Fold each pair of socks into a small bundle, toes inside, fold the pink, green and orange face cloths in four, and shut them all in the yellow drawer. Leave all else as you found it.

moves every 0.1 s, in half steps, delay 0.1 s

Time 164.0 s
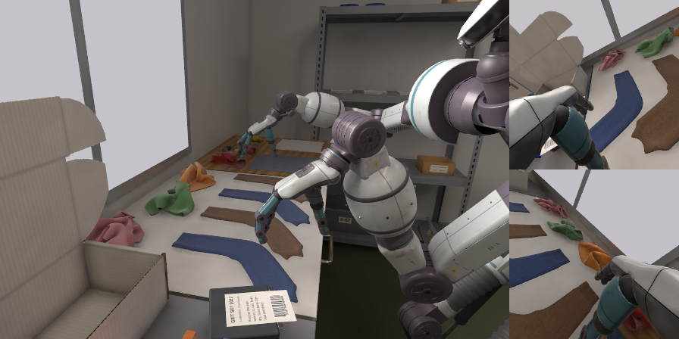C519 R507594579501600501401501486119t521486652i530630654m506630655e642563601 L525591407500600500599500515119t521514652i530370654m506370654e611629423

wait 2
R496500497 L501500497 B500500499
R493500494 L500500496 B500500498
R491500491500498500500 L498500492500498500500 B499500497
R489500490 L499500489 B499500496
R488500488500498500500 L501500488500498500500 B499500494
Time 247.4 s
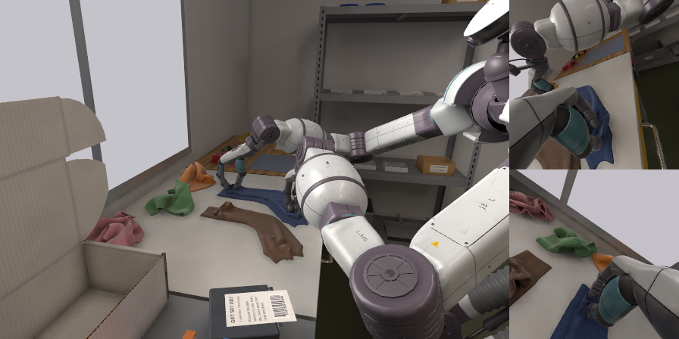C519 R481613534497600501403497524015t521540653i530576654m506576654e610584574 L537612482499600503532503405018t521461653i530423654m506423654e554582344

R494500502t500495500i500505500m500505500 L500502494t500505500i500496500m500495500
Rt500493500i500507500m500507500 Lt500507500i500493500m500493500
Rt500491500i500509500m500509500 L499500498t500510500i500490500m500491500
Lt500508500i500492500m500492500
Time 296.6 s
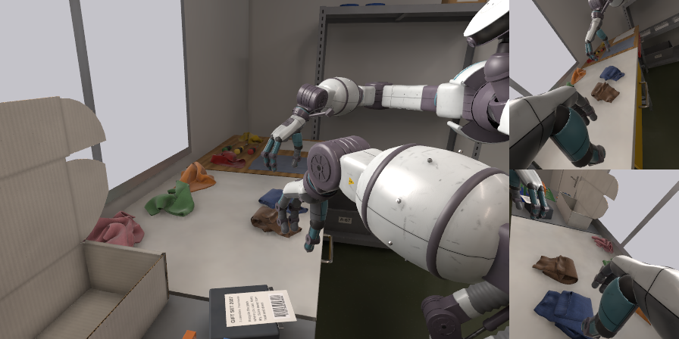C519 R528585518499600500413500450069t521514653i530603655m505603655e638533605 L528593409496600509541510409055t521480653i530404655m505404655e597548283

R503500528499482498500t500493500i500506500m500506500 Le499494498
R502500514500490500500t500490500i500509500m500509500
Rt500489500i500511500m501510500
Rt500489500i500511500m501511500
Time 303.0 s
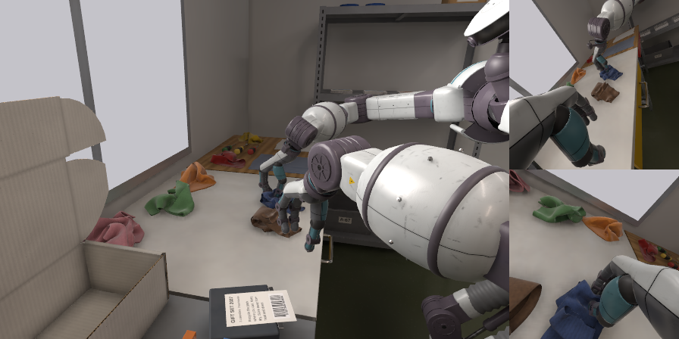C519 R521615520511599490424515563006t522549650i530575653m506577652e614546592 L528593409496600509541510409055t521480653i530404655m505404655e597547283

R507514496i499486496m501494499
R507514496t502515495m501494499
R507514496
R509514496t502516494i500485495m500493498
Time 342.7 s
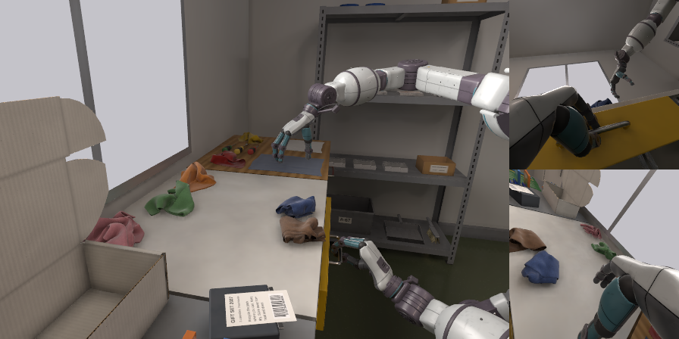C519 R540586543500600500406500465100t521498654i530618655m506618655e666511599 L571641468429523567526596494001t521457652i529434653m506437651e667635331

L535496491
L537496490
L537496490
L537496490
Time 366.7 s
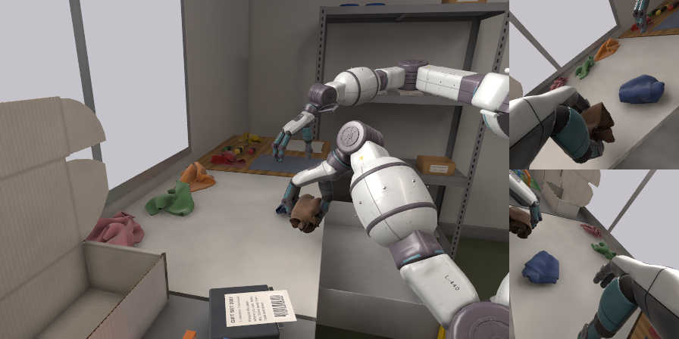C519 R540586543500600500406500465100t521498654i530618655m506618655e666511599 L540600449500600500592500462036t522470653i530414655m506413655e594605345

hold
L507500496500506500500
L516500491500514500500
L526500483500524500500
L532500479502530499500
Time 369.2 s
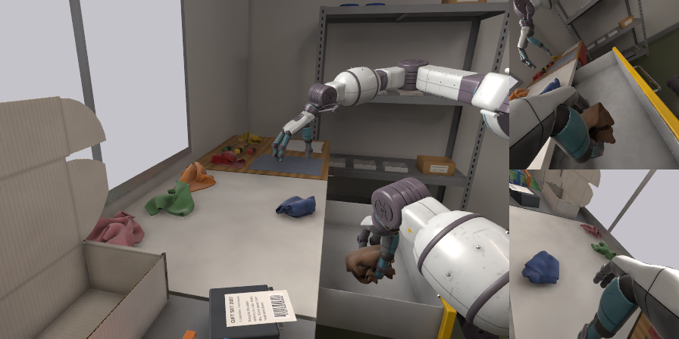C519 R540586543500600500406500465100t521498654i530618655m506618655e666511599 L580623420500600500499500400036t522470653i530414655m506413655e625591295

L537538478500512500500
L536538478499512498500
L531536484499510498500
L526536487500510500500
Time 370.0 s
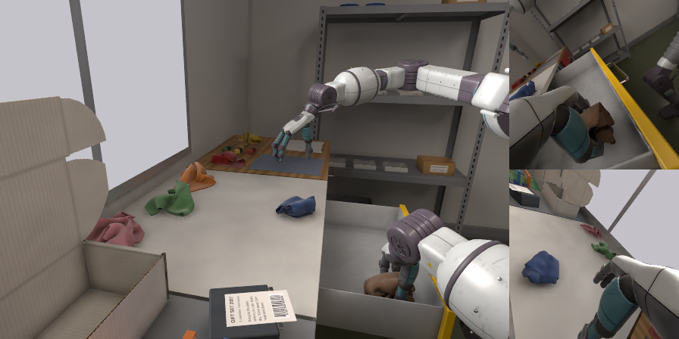C519 R540586543500600500406500465100t521498654i530618655m506618655e666511599 L591638414500600500485500401036t522470653i530414655m506413655e634589289

L507530502499504498500
L505526503
L505524505500502500500
L506520507
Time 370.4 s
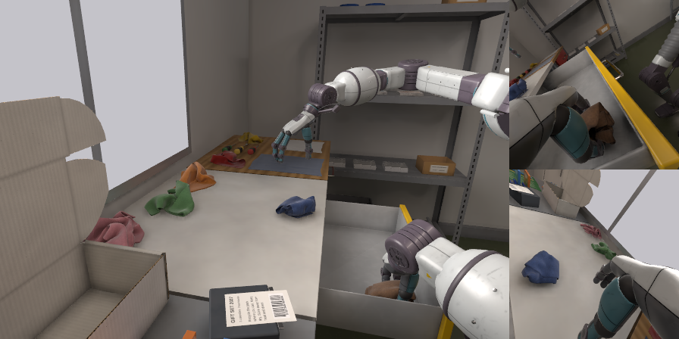C519 R540586543500600500406500465100t521498654i530618655m506618655e666511599 L592643415501600500483500401036t522470653i530414655m506413655e635591290

L505518511
L503516512
L503512512
L502508508
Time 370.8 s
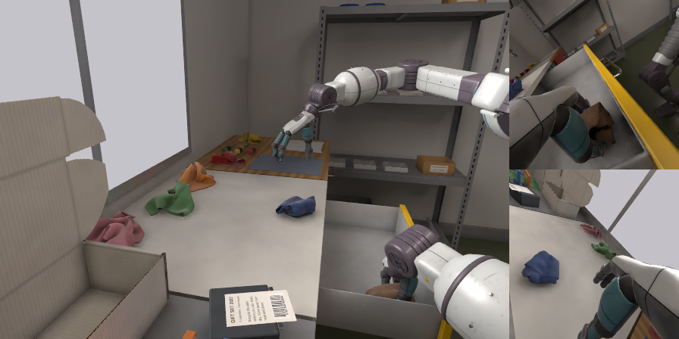C519 R540586543500600500406500465100t521498654i530618655m506618655e666511599 L593647417500600500483500402036t522470653i530414655m506413655e635594292

hold
hold
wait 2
L506500500
L510502499
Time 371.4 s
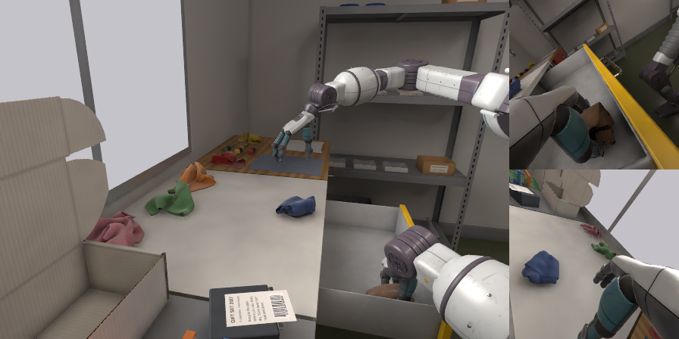C519 R540586543500600500406500465100t521498654i530618655m506618655e666511599 L593647417500600500483500401036t522470653i530414655m506413655e635594292

L512502499
L510502499
hold
hold
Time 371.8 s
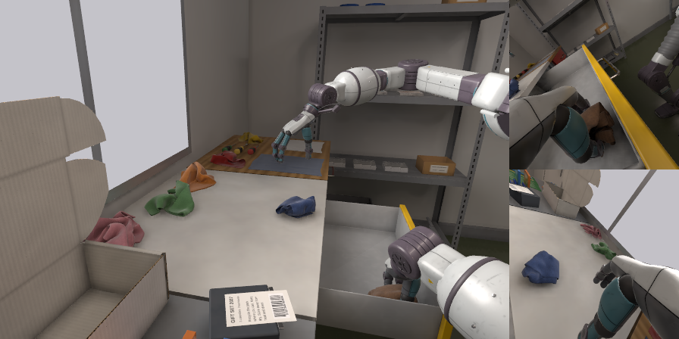C519 R540586543500600500406500465100t521498654i530618655m506618655e666511599 L595647417500600500483500401036t522470653i530414655m506413655e636594292

L500500500
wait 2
Lt500501500i500499500
Lt500504500i500496500m500496500
Lt500508501i500492500m500492500
Lt500509501i500492500m500492500
Lt500506500i500494500
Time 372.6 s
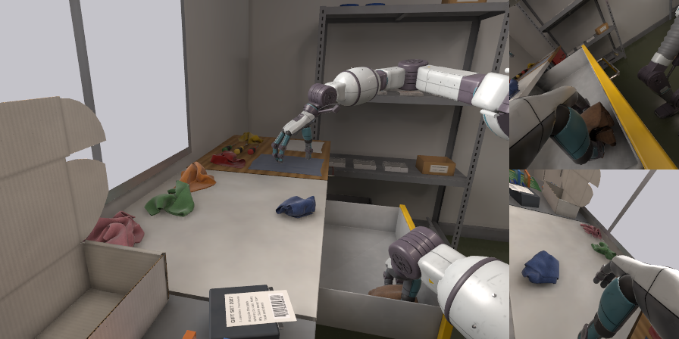C519 R540586543500600500406500465100t521498654i530618655m506618655e666511599 L595647417500600500483500402048t522476654i530408655m506407655e636594292

hold
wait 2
Lt500502500i500498500m500498500
Lt500503500i500497500m500497500
hold
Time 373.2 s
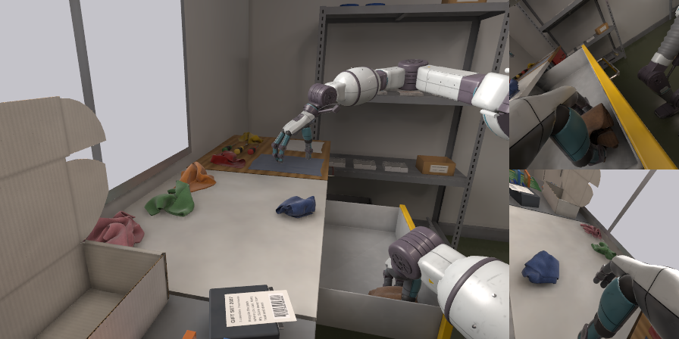C519 R540586543500600500406500465100t521498654i530618655m506618655e666511599 L595647417500600500483500401059t521481653i530402655m506402655e636594292

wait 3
Lt500503500i500498500m500497500
Li500497500
hold
hold
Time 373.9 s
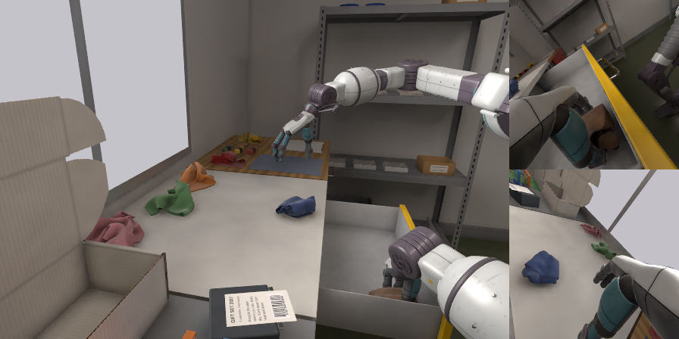C519 R540586543500600500406500465100t521498654i530618655m506618655e666511599 L595647417500600500483500402066t521485653i530399655m506399655e636594292

L501500502t500503500i500498500m500498500
Li500497500m500497500
hold
hold
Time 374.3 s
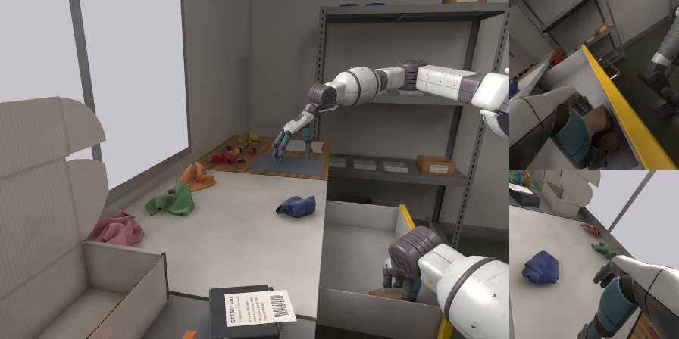C519 R540586543500600500406500465100t521498654i530618655m506618655e666511599 L596647418500600500483500402072t521488653i530396655m506396655e636594292

Lt500503500i500498500m500497500
Lt500504500i500497500
Lt500503500
hold
Lt500503500i500497500m500497500
Lm500496500
hold
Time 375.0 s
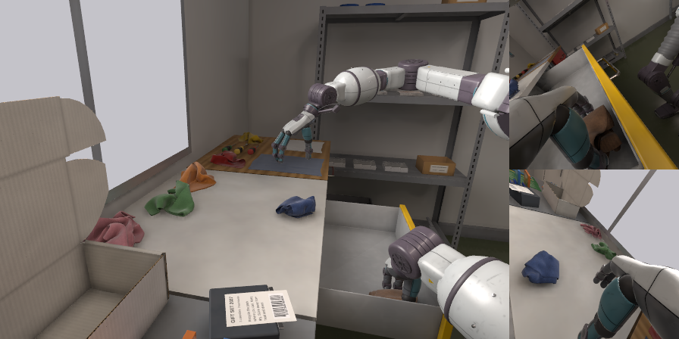C519 R540586543500600500406500465100t521498654i530618655m506618655e666511599 L596647418500600500483500402080t521492653i530392655m506392655e636594292

hold
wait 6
L500494500
L500484500
L500474500
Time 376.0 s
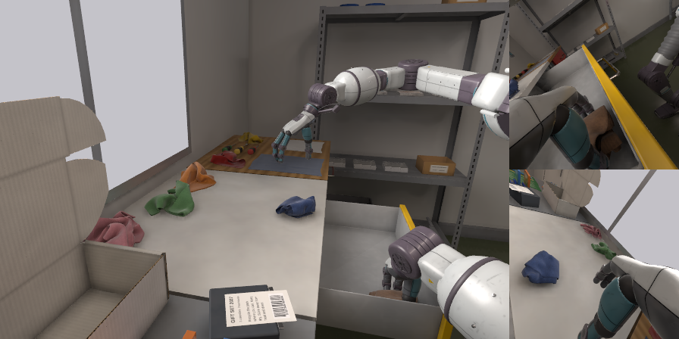C519 R540586543500600500406500465100t521498654i530618655m506618655e666511599 L596647418500600500483500402083t521494653i530391655m506390655e636594292

L498466501
L498462501
L497460503
L494458502
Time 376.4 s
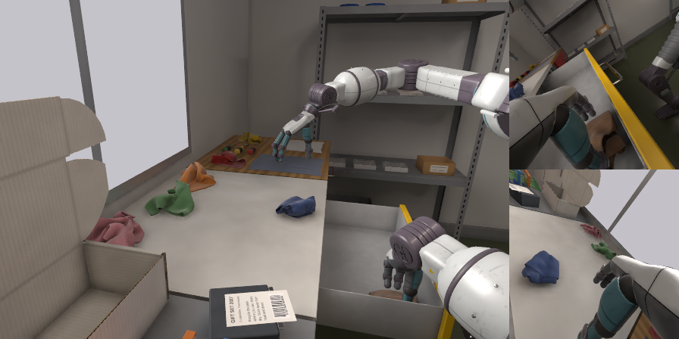C519 R540586543500600500406500465100t521498654i530618655m506618655e666511599 L595640418500600500483500401083t521494653i530391655m506390655e634592291

L490454501500498500500
L480450501500496500500
L469448500500494500500
L456446499500490500500
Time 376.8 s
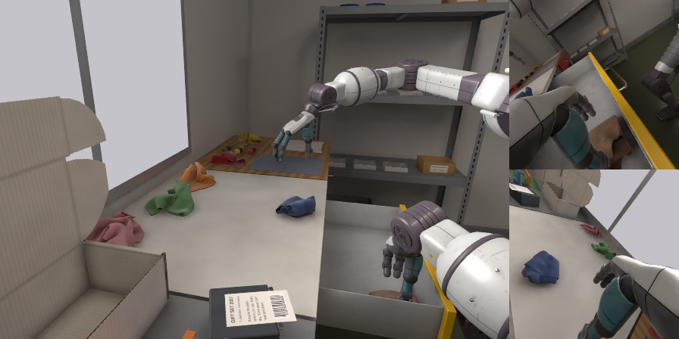C519 R540585543500600500406500465100t521498654i530618655m506618655e666511599 L592629418500600500485500401083t521494653i530390655m506390655e630590292

L448446499500488500500
L446446498500488500500
L446446498500488500500
L445446494502484499500
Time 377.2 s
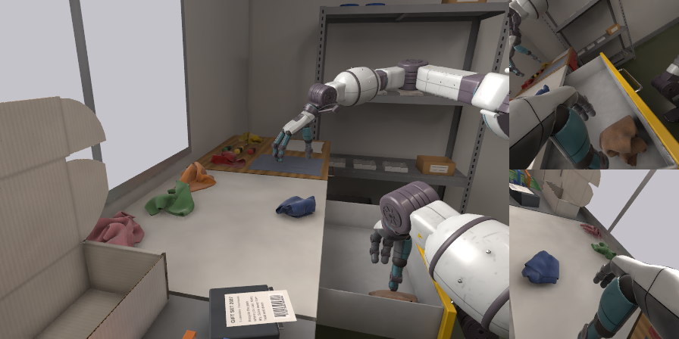C519 R540586543500600500406500465100t521498654i530618655m506618655e666511599 L582619418500600500492500400083t521494653i530390655m506390655e624588293

L444448492502482499500
L441450487504480501500
L438450483504480501500
L435450480506478500500
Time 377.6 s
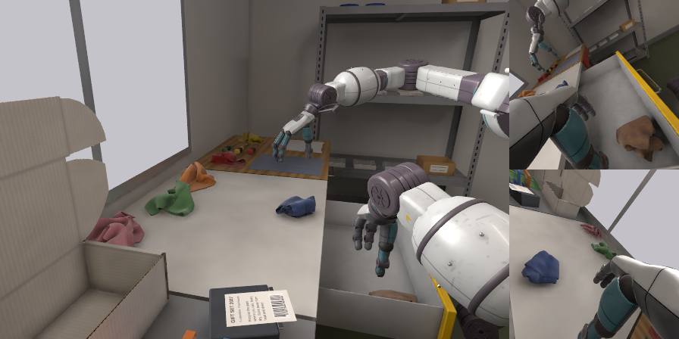C519 R540586543500600500406500465100t521498654i530618655m506618655e666511599 L571609416500600502505502400083t521494653i530390655m506390655e620585294

L430450479507476502500
L427452476507472502500
L429452475507472502500
L440460479507476502500
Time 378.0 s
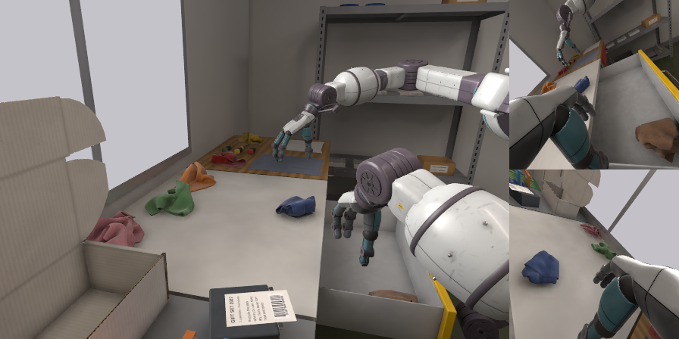C519 R540586543500600500406500465100t521498654i530618655m506618655e666511599 L557599412499600507522507403083t521494653i530390655m506390655e618581293

L457474485505482503500
L477488492
L491494496
hold
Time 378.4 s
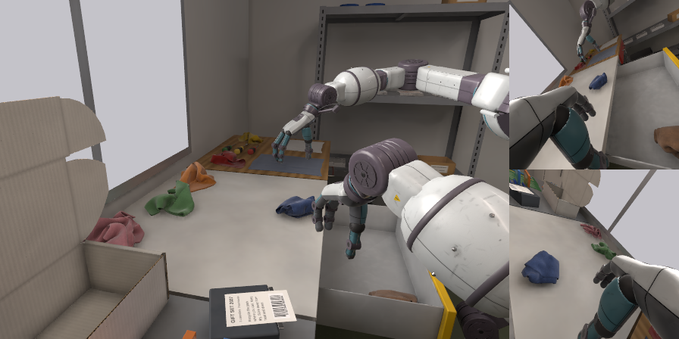C519 R540586543500600500406500465100t521498654i530618655m506618655e666511599 L549594409497599509532510406083t521494653i530390655m506390655e618580292

L500500500500500500500
hold
L497500513500498500500t500502500i500498500m500499500
L492496533500494500500
L484492558498490501500t500503500i500497500m500497500
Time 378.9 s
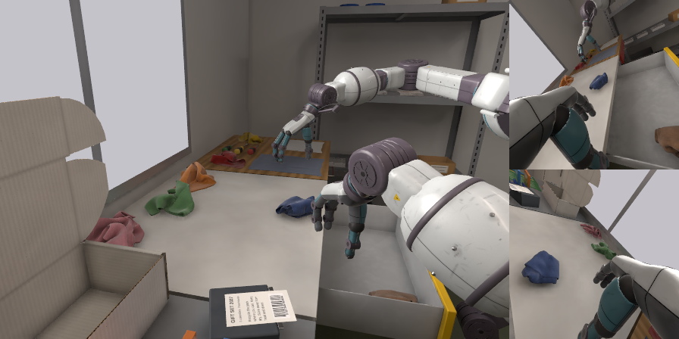C519 R540585543500600500406500465100t521498654i530618655m506618655e666511599 L549594410497599510533510406085t521495653i530389655m506389655e616581295

L479488578498486499500
L477488591498482499500t500504500i500497500m500497500
L475490594498482499500t500503500
L477492593498484501500t500503500i500497500m500497500
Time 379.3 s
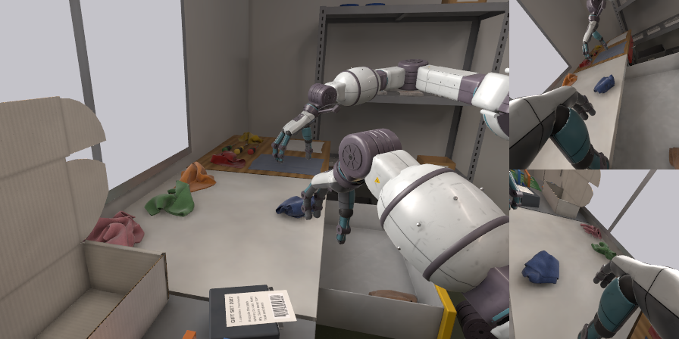C519 R540586543500600500406500465100t521498654i530618655m506618655e666511599 L544592426497600508543508410091t521498653i530386655m505386655e603588310

L480492588498484501500t500502500i500497500
L482494588498484501500t500503500i500496500m500496500
L483496585498486501500t500503500
L485498583498488501500t500503500i500497500m500496500
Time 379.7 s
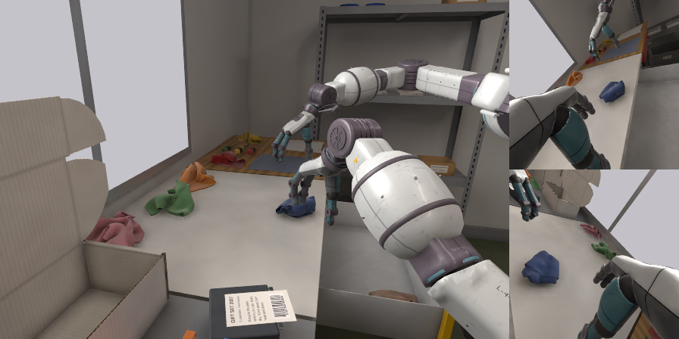C519 R540585543500600500406500465100t521498654i530618655m506618655e666511598 L540591443497600506552506415099t521502653i530382655m505382655e592591328

L488498580498488501500t500503500
L490500577498488501500t500503500i499497500m500497500
L491502575498490501500
L492502572498490501500t500502500i500498500m500498500
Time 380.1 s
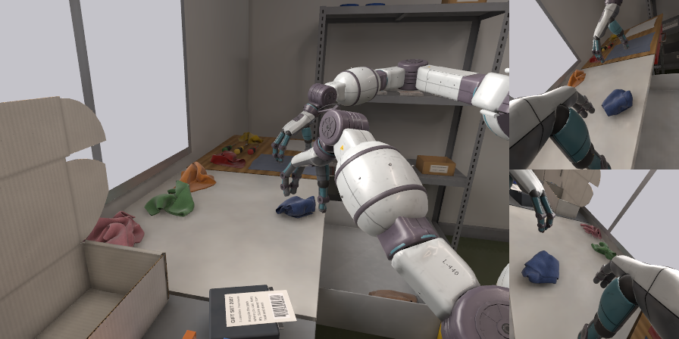C519 R540586543500600500406500465100t521498654i530618655m506618655e666511599 L538591459498600504559505420107t521506653i530378655m505379655e585593344

L494504570498490501500
L494508570498492501500t500502500i500498500m500498500
L493510568498492501500
L495514566498492499500t500502500i500498500m500497500
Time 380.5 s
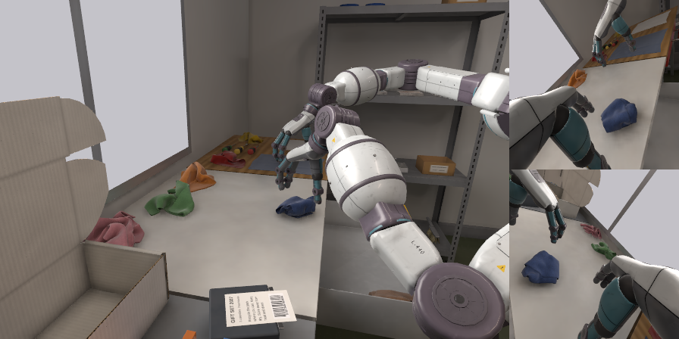C519 R540586543500600500406500465100t521498654i530618655m506618655e666511599 L536592475498600502565503424112t521508653i530376655m505377655e580594358

L496514563498492499500
L498516563t501502500i500498500m500497500
L499516560500494500500
L501518551
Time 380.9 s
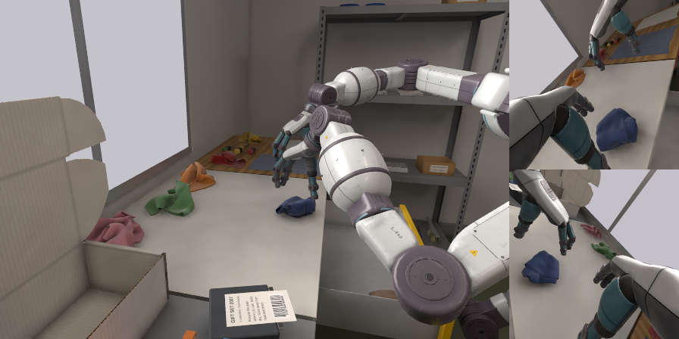C519 R540586543500600500406500465100t521498654i530618655m506618655e666511599 L536595486500600501568501426116t521510653i530373655m505374655e579594370

L502514539500496500500
L500508523
hold
hold
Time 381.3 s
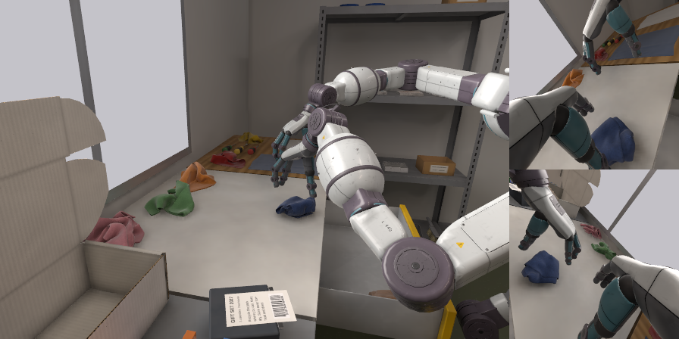C519 R540586543500600500406500465100t521498654i530618655m506618655e666511599 L536597493500600500569500428116t522511653i530375655m505373655e578595375

hold
hold
L501514502
L501526504
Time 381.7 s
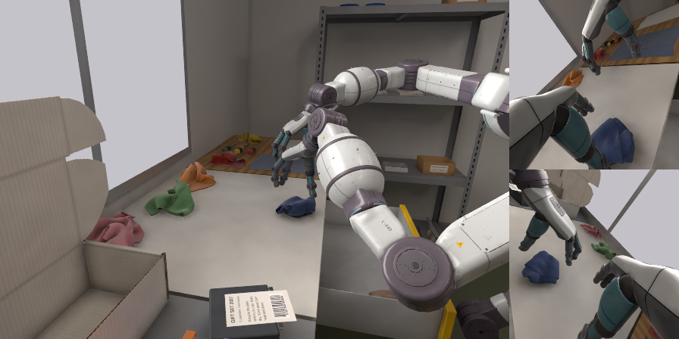C519 R540586543500600500406500465100t521498654i530618655m506618655e666511599 L536597493500600501569501428116t522511653i530375655m505373655e579595375

L501542504
L501544504501500502500
L501546502
L501540502502500501500
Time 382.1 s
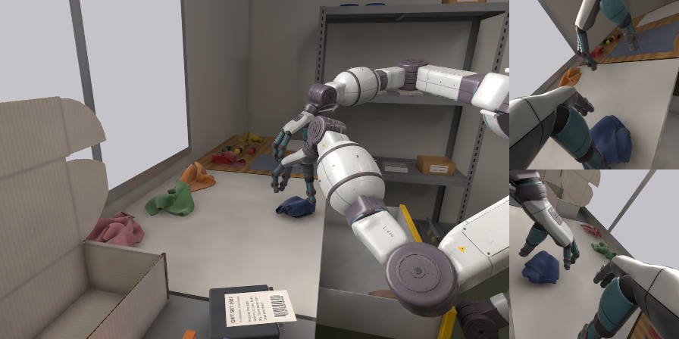C519 R540586543500600500406500465100t521498654i530618655m506618655e666511599 L536605494499600500569501428116t522511653i530375655m505373655e582599374

L500534500
L502532499
L500526500
L500524500
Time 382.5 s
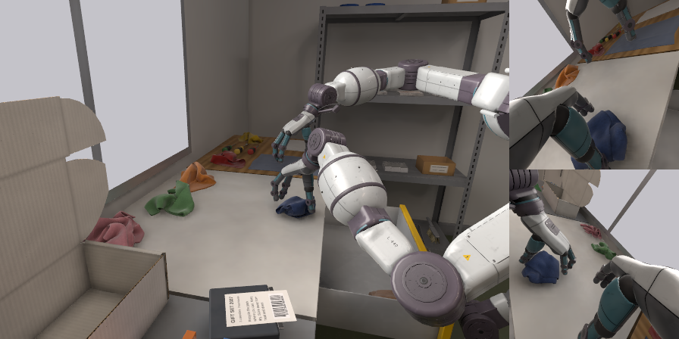C519 R540586543500600500406500465100t521498654i530618655m506618655e666511599 L536612494499600501569502428116t522511653i530375655m505373655e584602373

L501516502
L500510500
hold
hold
